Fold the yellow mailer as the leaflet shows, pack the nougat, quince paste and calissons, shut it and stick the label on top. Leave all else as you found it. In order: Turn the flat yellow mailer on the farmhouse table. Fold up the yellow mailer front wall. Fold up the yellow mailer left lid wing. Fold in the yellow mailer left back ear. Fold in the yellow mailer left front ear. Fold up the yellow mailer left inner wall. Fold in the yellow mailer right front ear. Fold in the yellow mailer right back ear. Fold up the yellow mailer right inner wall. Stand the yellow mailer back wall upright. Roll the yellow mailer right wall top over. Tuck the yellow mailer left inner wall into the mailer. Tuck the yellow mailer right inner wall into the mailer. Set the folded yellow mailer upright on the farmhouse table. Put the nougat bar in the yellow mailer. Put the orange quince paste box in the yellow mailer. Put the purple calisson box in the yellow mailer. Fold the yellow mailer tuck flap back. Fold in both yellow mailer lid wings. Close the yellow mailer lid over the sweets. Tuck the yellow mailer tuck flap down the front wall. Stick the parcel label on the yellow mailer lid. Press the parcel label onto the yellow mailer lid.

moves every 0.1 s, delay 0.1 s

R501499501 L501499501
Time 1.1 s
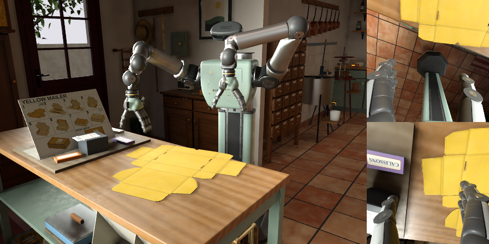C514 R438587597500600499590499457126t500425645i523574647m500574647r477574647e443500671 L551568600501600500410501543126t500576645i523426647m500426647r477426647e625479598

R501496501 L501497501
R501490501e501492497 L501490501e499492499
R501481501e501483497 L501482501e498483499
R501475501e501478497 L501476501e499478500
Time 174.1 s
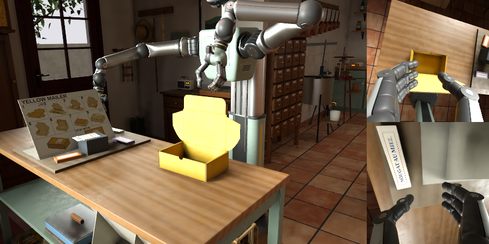C514 R367595680487597480441476423059t500461645i523537647m500537646r477537647e435501735 L522534542467591476419486557040t500530645i523472647m500472646r477472646e617470544

hold
hold
hold
hold
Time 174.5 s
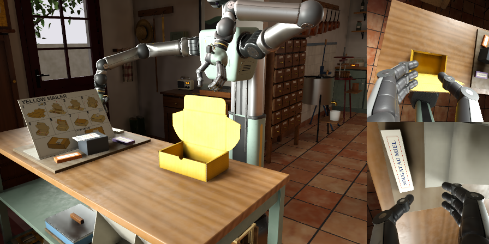C514 R368595680488597480441477423059t500461645i523537647m500537646r477537647e435502735 L523533543467591476419486557040t500530645i523472647m500472646r477472646e617470544

R516509501501499495500
R531518501501497489500
R536521501502496487500
R534520501502496488500
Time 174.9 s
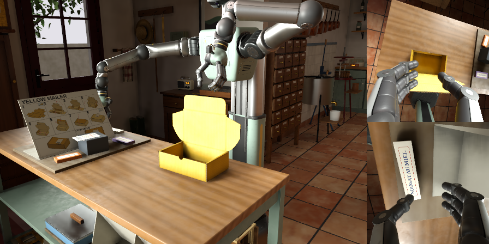C514 R376601680499598481441483421059t500461645i523537647m500537646r477537647e435504734 L523533543467591476419486557040t500530645i523472647m500472646r477472646e617470544

R529519500501496490500
R523517499501497493500
R516515498501499496500
R510513498
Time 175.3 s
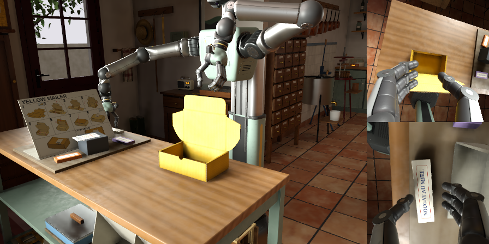C514 R388609679512598483444493418059t500461645i523537647m500537646r477537647e435508731 L522533542467591476419486557040t500530645i523472647m500472646r477472646e617470544

R504507498500500499500
hold
hold
hold
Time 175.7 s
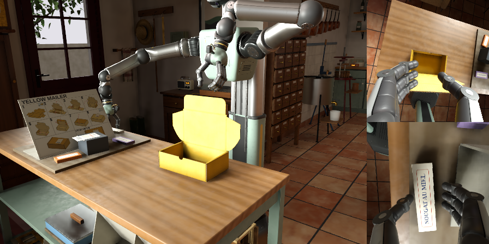C514 R389612679513598483444493418059t500461645i523537647m500537646r477536646e435510729 L523533542467591476419486557040t500530645i523472647m500472646r477472646e617470544

Rt500504500i500496500m500497500r500497500
Rt500505500i500495500m500495500r500495500
Rt500505500i500495500
Rt500505500i500495500m500495500r500495500
Rt500500499i500495500m500495500r500495500
Rt500499500i500495500m500495500r500495500
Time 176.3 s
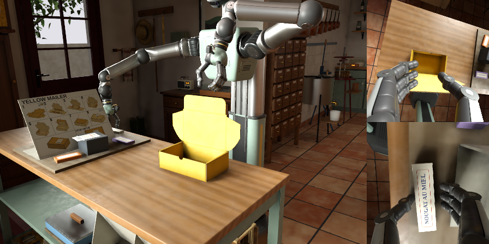C514 R389612678513598483444493418050t500465645i523533647m500533647r477535647e435510729 L523533542467591476419486557040t500530645i523472647m500472646r477472646e617470544

Ri500495500m500495500r500495500
Ri500495500m500495500r500495500
Ri500495500m500495500r500495500
Ri500495500m500495500r500495500
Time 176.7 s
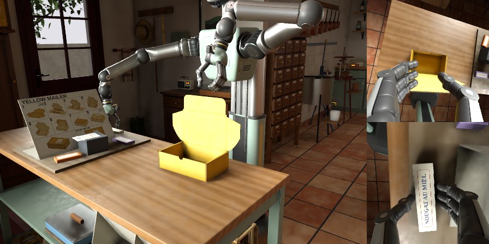C514 R389612678513598483444493418045t500464645i523527647m500527647r477532647e435510729 L523533542467591476419486557040t500530645i523472647m500472646r477472646e617470544

Ri500495500m500495500r500495500
Ri500495500m500495500r500495500
Ri500495500m500495500r500495500
Ri500495500m500495500r500495500
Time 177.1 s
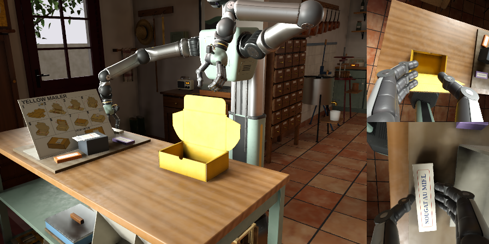C514 R389612678513598483444493418040t500464645i523521647m500522647r477530647e435510729 L523533542467591476419486557040t500530645i523472647m500472646r477472646e617470544

Ri500499500m500498500r500495500
Rm500501500r500495500
R502501503m500501500r500495500
Rr500495500
Rr500494500
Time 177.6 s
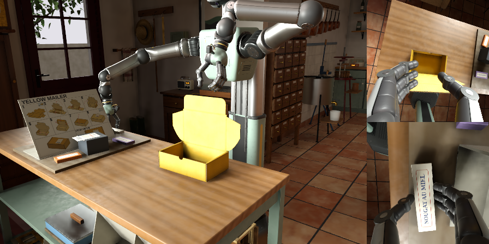C514 R389612678513598483444493418039t500463645i523520647m500520647r477526647e435510730 L523533542467591476419486557040t500530645i523472647m500472646r477472646e617470544

hold
Rr500494500
Rr500494500
Rr500494500
Rr500493500
hold
Rr500493499
R502502503r500493499
Rr500493499
Rt500503499i500498499m500498499r500497499
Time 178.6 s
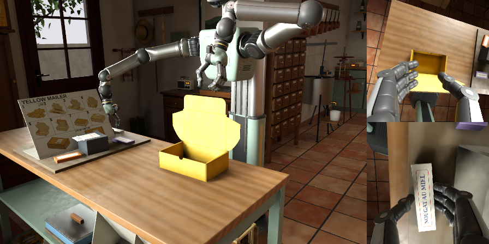C514 R389611678513598483444493418039t500463645i523519647m500520647r477519647e435510730 L523533542467591476419486557040t500530645i523472647m500472646r477472646e617470544

Rt500510498i500495498m500495498r500494498
Rt500516497i500492498m500492498r500491497
Rt500517497i500491498m500491498r500490497
R497496504500501501500r500490497
R488486505500501503500t500516496i500491497m500491497r500489497
R480479504499502505500t500514497i500493498m500492498r500491498
R476479503499502507500t500511498i500499500r500492498
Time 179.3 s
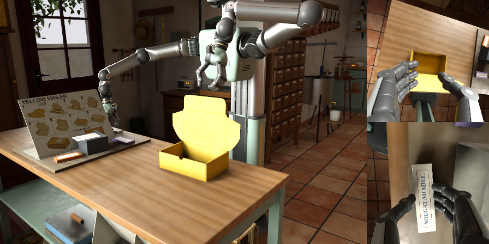C514 R387609679511598483443492418035t500466645i523515646m500519647r477518647e435509731 L522533542467591476419486557040t500530645i523472647m500472646r477472646e617470544

R475482502499502508500t500512497i500498499m500492497
R476483500499503509500t500513497i500497499m500491497r500490497
R476483500499503509500t500515496i500496499m500490496
R477482502498503508500t500516496r500489496e498491501
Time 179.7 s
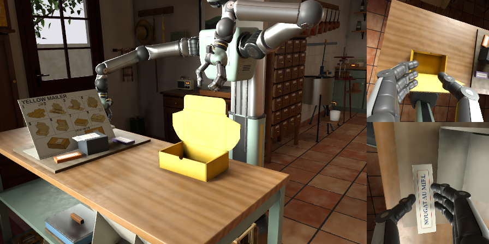C514 R375601680499598481442484420035t500466645i523515646m500519647r477518647e435505732 L523533543467591476419486557040t500530645i523472647m500472646r477472646e617470544

R477481502498502508500
R477481502499502508500m500489496
R478480502499503508500
R479478503498503508500
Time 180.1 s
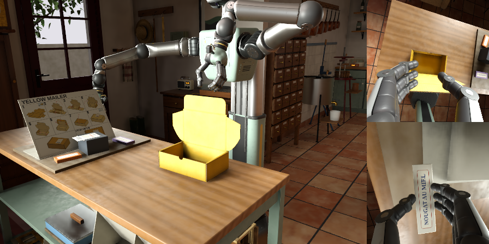C514 R364594681487597480441476423035t500466645i523515646m500519647r477518647e435502733 L523533543467591476419486557040t500530645i523472647m500472646r477472646e617470544

R480478504499502507500
R480478504499502507500
R482477503498502507500
R484476503498502506500
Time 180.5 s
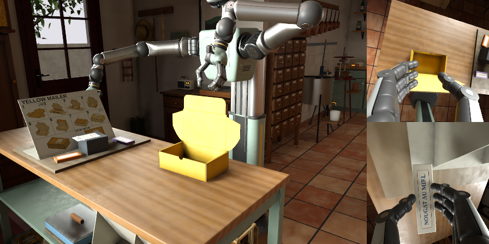C514 R354585683475595479441468426035t500466645i523515646m500519647r477518647e435499735 L522533543467591476419486557040t500530645i523472647m500472646r477472646e617470544

R486475503498502505500
R486474503498502505500
R489473502498502504500
R495471501497501502500
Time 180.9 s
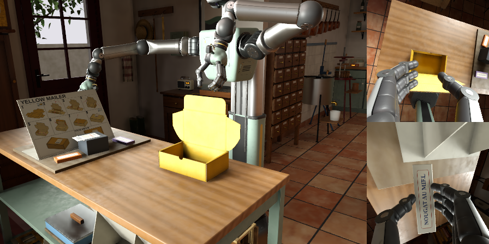C514 R347574684467591477442461428035t500466645i523515646m500519647r477518647e435496736 L522533543467591476419486557040t500530645i523472647m500472646r477472646e617470544

R498470501496500501500
R499469502496500500500e501487502
R500469501496500500500e501488501
R501469500495500500500e501489501
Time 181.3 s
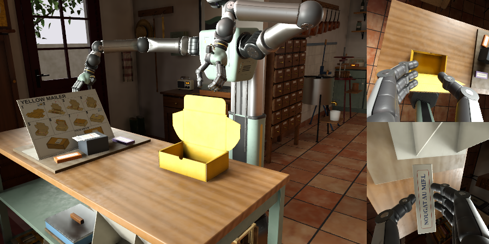C514 R345562685465589472442456431035t500466645i523515646m500519647r477518647e436491739 L522533543467591476419486557040t500530645i523472647m500472646r477472646e617470544

R502469500495500499500
R501468501496500499500
R501468501496500499500
R502468500496500499500
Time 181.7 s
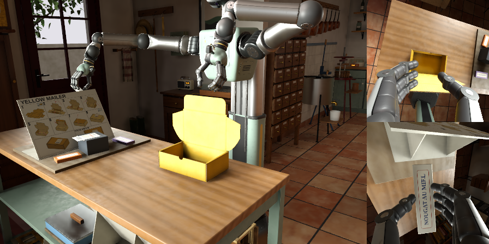C514 R344548685466587466442452434035t500466645i523515646m500519647r477518647e437486740 L522533543467591476419486557040t500530645i523472647m500472646r477472646e617470544

R502468501496500499500
R501468501495500499500
R502475500
R502487500
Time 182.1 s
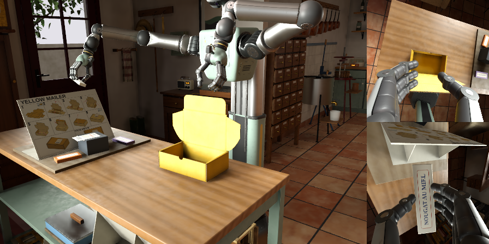C514 R344535685467585460441448438035t500466645i523515646m500519647r477518647e438481739 L522533543467591476419486557040t500530645i523472647m500472646r477472646e617470544

R501497500499500500500
hold
hold
hold
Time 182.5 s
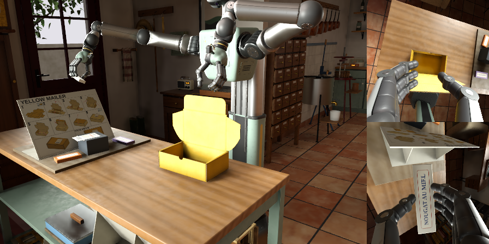C514 R344532685467585458441447439035t500466645i523515646m500519647r477518647e438480739 L522533542467591476419486557040t500530645i523472647m500472646r477472646e617470544

R503498501
R504498501
hold
hold
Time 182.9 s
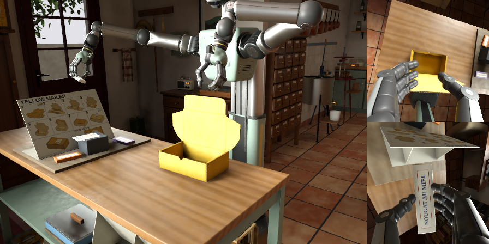C514 R345532685467585458441447439035t500466645i523515646m500519647r477518647e438480739 L522533543467591476419486557040t500530645i523472647m500472646r477472646e617470544

hold
B500501503
Ri500497499m500488495 B500503512
B501507524
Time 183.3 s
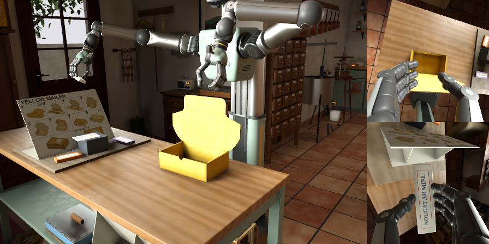C514 R345532684467585458441447439035t500466645i523515646m500519647r477518647e438480739 L523533542467591476419486557040t500530645i523472647m500472646r477472646e618470544

B501511537
B501515549
B501517558
B501520566
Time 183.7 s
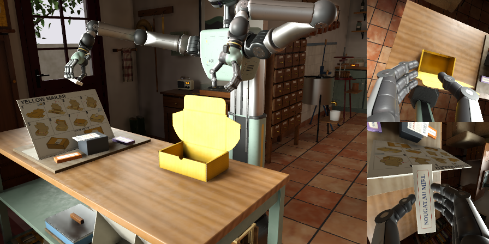C514 R348532657472585455448447433035t500466645i523515646m500519647r477518647e435480721 L540533535470591472413486548040t500530645i523472647m500472646r477472646e634470546

B501521572
B501522574
B501522574
B501521572
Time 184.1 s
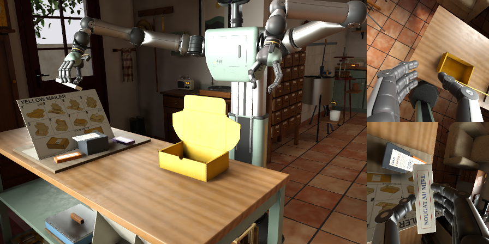C514 R364532602482585450464447423035t500466645i523515646m500519647r477518647e434480684 L578533524477591467405486528040t500530645i523472647m500472646r477472646e667470556

B501519568
B501518561
B501516552
B500512540
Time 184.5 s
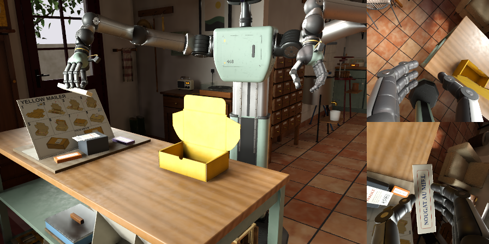C514 R390532554493585448481447417035t500466645i523515646m500519647r477518647e442480649 L615533522484591463401486508040t500530645i523472647m500472646r477472646e696470571

B500508529
B500505517
hold
hold
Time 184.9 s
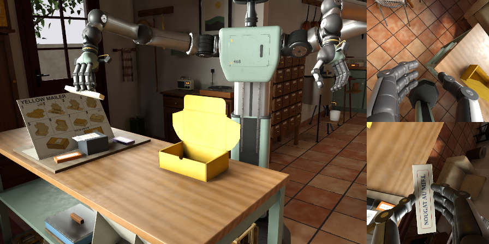C514 R405531535497585447488447416035t500466645i523515646m500519647r477518647e448480634 L632534524487591461401486499041t500530645i523472647m500472646r477472646e708470581

hold
Ri500498500
hold
hold
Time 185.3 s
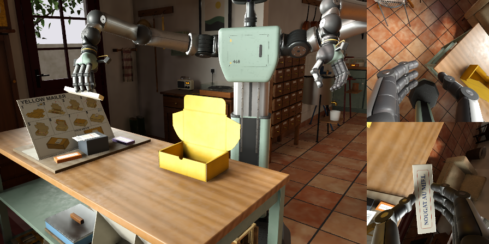C514 R404532535498585447488447416035t500466645i523515646m500519647r477518647e448480634 L631533524488591461401486499040t500530645i523472647m500472646r477472646e708470580

R520507501502488506500
R538516500505476512500
R545519500506472514500
R544519500506472513500
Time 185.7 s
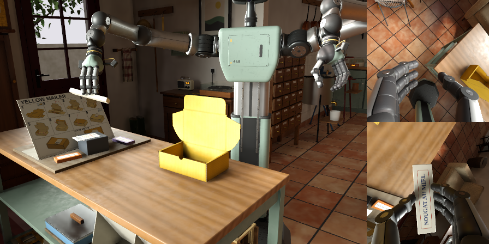C514 R412536534499587450508450414035t500466645i523515646m500519647r477518647e447482636 L632533524488591461401486499040t500530645i523472647m500472646r477472646e708470580

R544519501506472512500
R545518501506472512500
R544519502506472512500e504498491
R544519503506471511500e506496487
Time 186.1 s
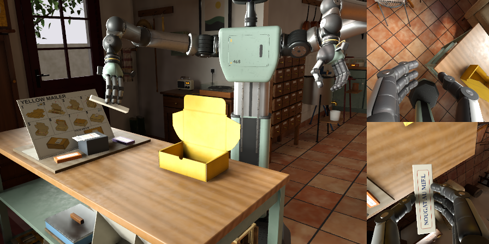C514 R432545534501591459552464423035t500466645i523515646m500519647r477518647e447483635 L632533524488591461401486499040t500530645i523472647m500472646r477472646e708470580

R543519504506471511500
R543518505506471510500
R543519506506471510500
R543519506506471509500
